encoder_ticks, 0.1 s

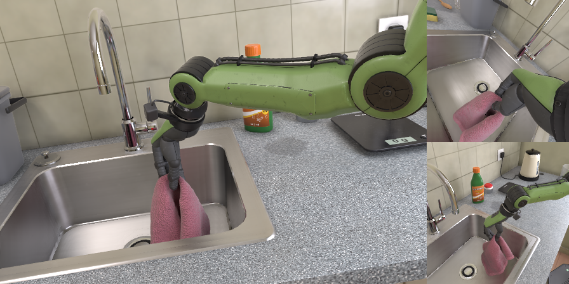R joints 32 13 60 -64 36, 643 -301 45, -2 17 -98, 79 -60 -12, 1, tips 15 38 124, 22 55 126, 4 54 124, -13 55 122. Torso joints 886. Camera 312 264 400, 35 -85 -40, -94 -33 -12
2417,2196,2730,1320,2460,1,15,38,124,22,55,126,4,54,124,-13,55,122,886

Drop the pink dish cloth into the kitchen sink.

2417,2196,2730,1319,2460,27,15,25,124,21,70,125,4,69,125,-13,68,123,886
